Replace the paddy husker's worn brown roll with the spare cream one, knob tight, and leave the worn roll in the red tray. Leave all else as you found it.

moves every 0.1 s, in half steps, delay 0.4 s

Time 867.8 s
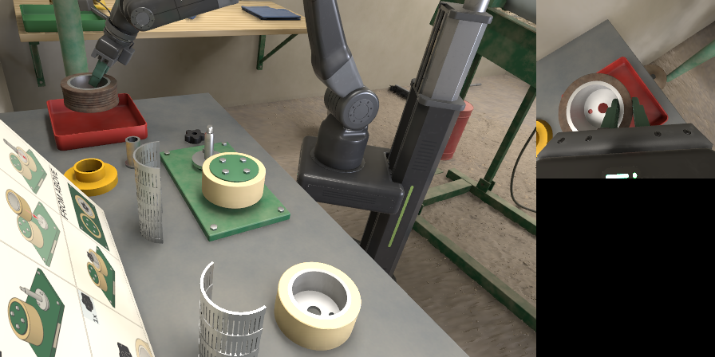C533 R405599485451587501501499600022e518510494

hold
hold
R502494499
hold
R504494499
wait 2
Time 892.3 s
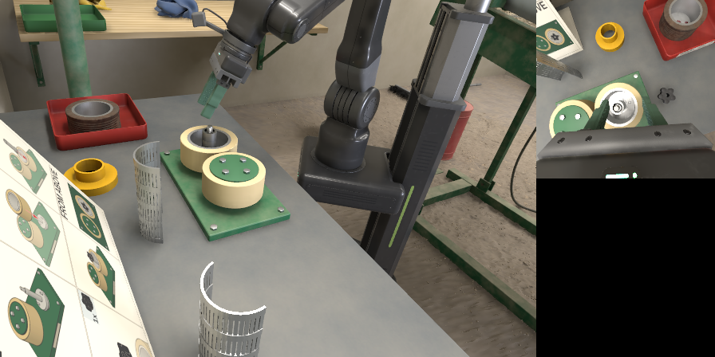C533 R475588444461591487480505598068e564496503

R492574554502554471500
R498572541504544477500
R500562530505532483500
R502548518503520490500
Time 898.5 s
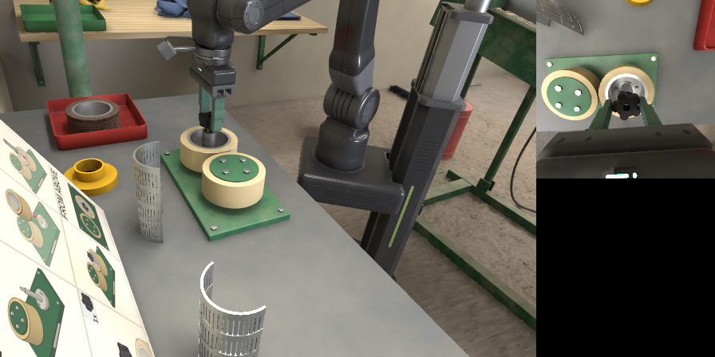C533 R481595438500600500448500585047e549500488

hold
hold
R500498500500524500500
R500498500500550500500
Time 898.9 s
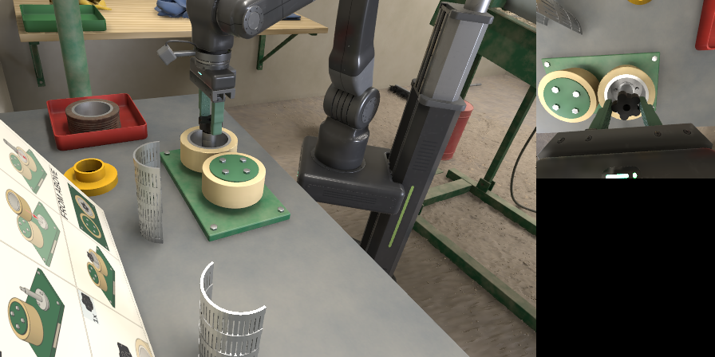C533 R481596438500600500448500585047e549500488

R500498500501578502500
R498498501501600502500
R499498503500612500500
R499498503501614502500
R499498503501612502500
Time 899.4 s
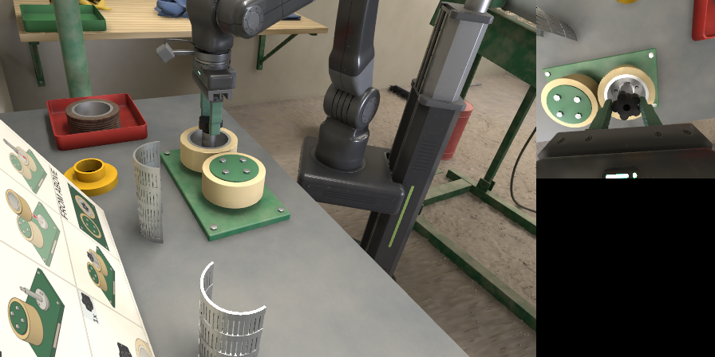C533 R481596438500600500464500593047e548500488

R499498503500612500500
R499498503500612500500
R499498503500612500500
R501498502500614500500
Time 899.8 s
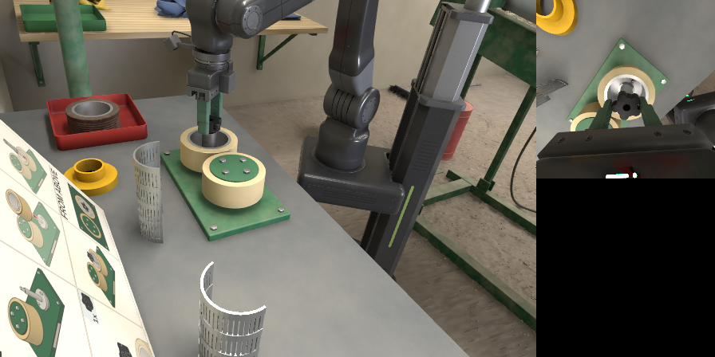C533 R480596438500600500541500591047e548500488

R501498502500614500500
R501498504500612500500
R501498504500612500500
R501498504500614500500
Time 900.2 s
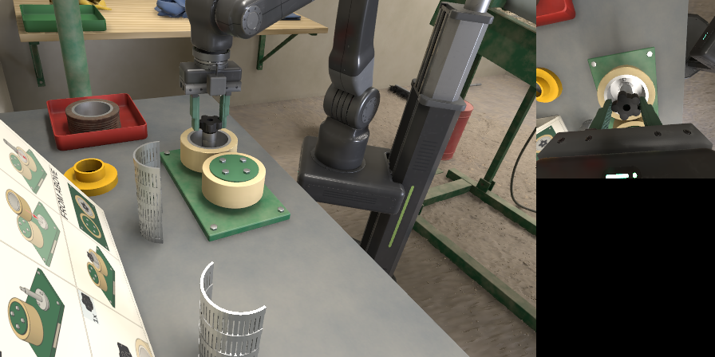C533 R480597438500600500595500532047e548500488

R501498504500614500500
R503498501500612500500
R503498501500612500500
R503498501500612500500
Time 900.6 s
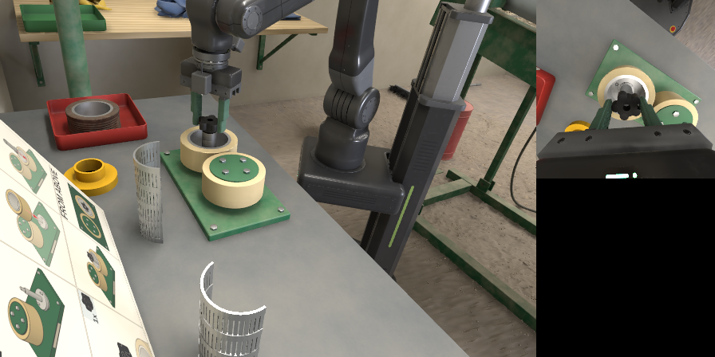C533 R480597438500600500587500451047e548500488

R503498501500614500500
R503498501500614500500
R503498501500612500500
R502498499500612500500
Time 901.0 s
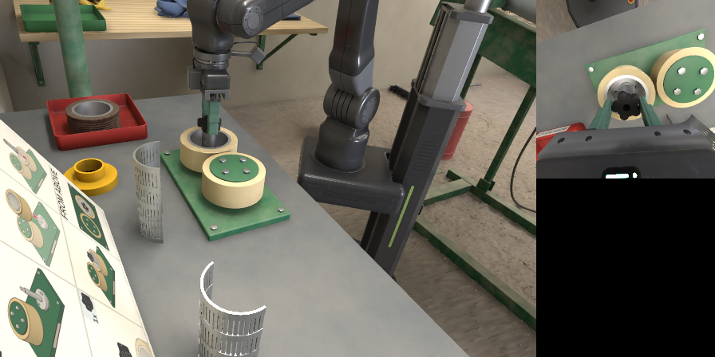C533 R480597438500600500521500402047e549500488

R502498499500612500500
R502498499500614500500
R502498499500610500500
R502498499500590500500
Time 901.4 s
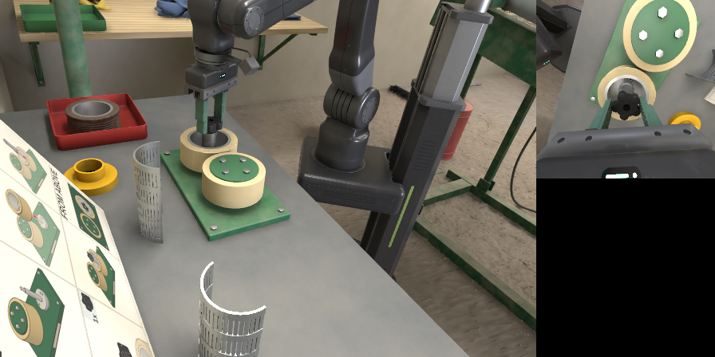C533 R481597438500600500442500419047e549500488

R500498500500564500500
R500498500500534500500
R501498502500512500500
hold
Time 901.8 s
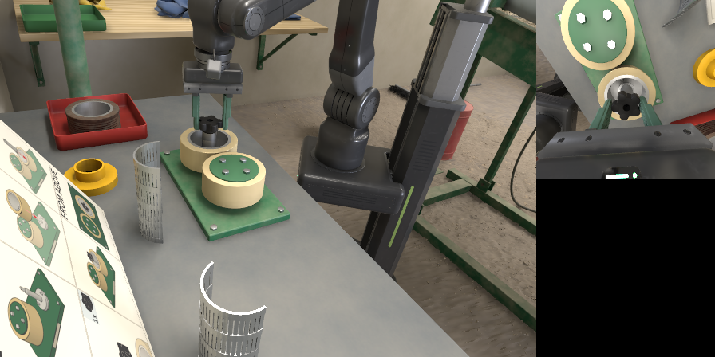C533 R481597438500600500401500488047e549500488

hold
R501498502500500500516
hold
hold
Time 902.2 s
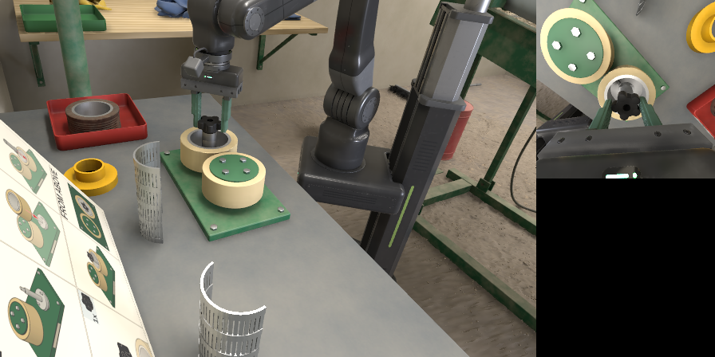C533 R481597438500600500402500519047e549500488

hold
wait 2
R501500502500476500500
R501500502500434500500
R501498504500402500500
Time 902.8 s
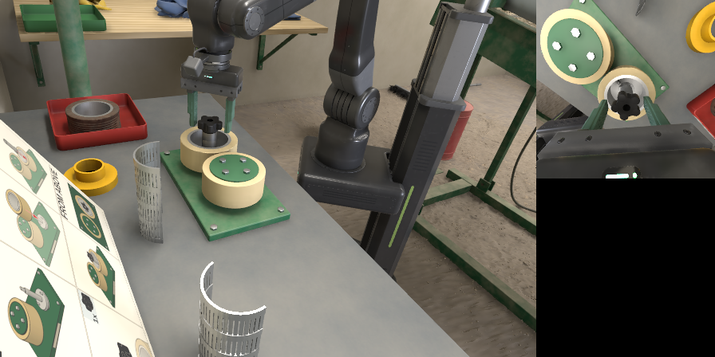C533 R481597438500600500402500519063e549500488

R501498504500392500500
R501498504499392498500
R499500503499392498500
R499500503500392500500
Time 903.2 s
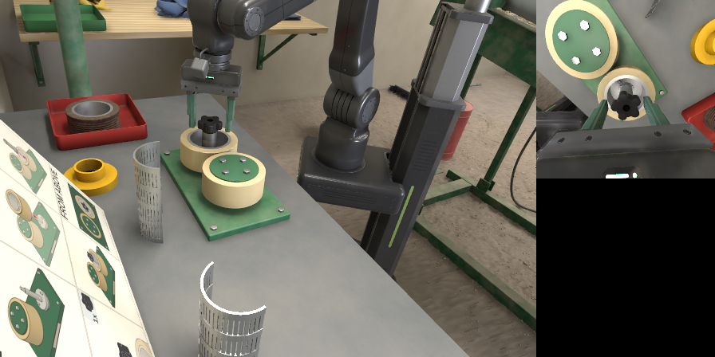C533 R481597438500600500400500497063e549500488

R499498503498394501500
R501498504500394500500
R499498503500392500500
R501498502500392500500
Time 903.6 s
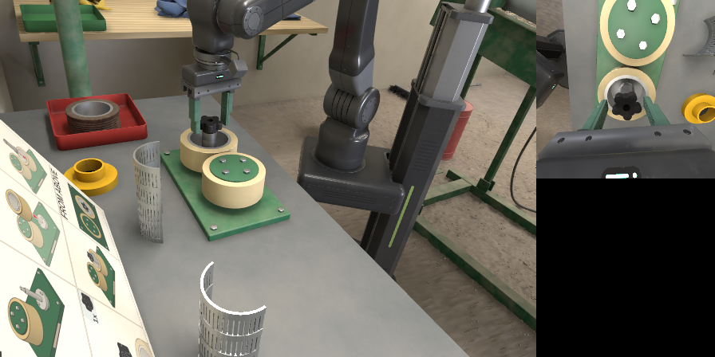C533 R481597438500600500433501426063e549500488

R499498503500392500500
R501500502500392500500
R500500500500392500500
R500498500500392500500
